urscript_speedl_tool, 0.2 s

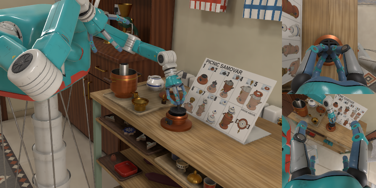R -96 209 1067, 48 62 62, 47 41 -78, 126, tips 0 -73 123, 72 0 123, 0 72 123, -72 0 123. L 194 558 1341, 28 86 -43, -22 -38 -90, 10, tips 0 12 122, 11 0 122, 0 -11 122, -12 0 123. Base. Camera 675, 1 36 93, 100 -4 0

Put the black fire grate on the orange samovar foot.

speedl(in_tool([0.000, 0.000, 0.000, 0.00, 0.00, 0.00]), a=5) # right
rq_move(0) # right
set_thumb([0.000, 0.000, 0.000]) # right
set_index([0.000, 0.000, 0.000]) # right
set_middle([0.000, 0.000, 0.000]) # right
set_ring([0.000, 0.000, 0.000]) # right
speedl(in_tool([-0.007, -0.018, -0.001, -0.03, 0.00, -0.01]), a=5) # left
rq_move(255) # left
set_thumb([0.000, 0.000, 0.000]) # left
set_index([0.000, 0.000, 0.000]) # left
set_middle([0.000, 0.000, 0.000]) # left
set_ring([0.000, 0.000, 0.000]) # left
set_base([0.000, 0.000, 0.00])
